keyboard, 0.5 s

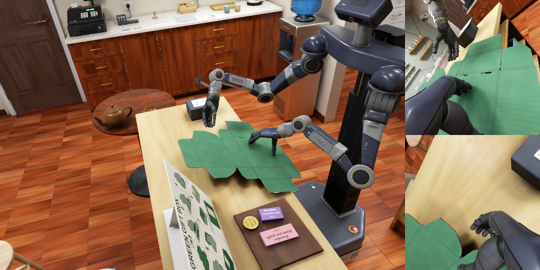R -17 814 1220, 12 29 -95, -48 86 20, 70, tips 15 4 125, 21 89 126, 4 89 125, -12 90 122, -28 91 108. L 226 901 1087, -31 95 -5, 76 21 -62, 96, tips 14 13 122, 21 -106 124, 3 -106 125, -13 -107 122, -28 -104 102. Base. Camera 914, -4 60 80, 100 7 0

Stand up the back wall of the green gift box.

R> a16 f33 s2 k3 q1 l14 L> thumb -1 -2 1 middle 0 -1 0
